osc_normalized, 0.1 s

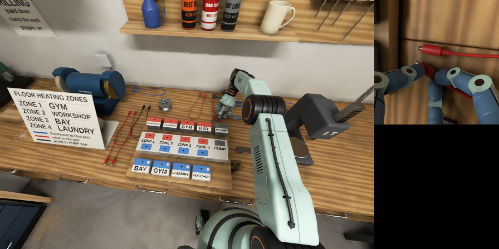R 591 74 16, -40 21 -89, 80 -39 -46, 11, tips 0 -26 147, 8 2 143, -6 2 143. Base. Camera 41 219 675, 57 7 -82, 13 -99 0

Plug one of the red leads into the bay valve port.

[0.000, 0.000, 0.052, 0.000, 0.000, 0.000, 1.00, 0.000, 0.000, 0.000, 0.000, 0.000, 0.000, 0.000, 0.000, 0.000, 0.000, 0.000, 0.000]
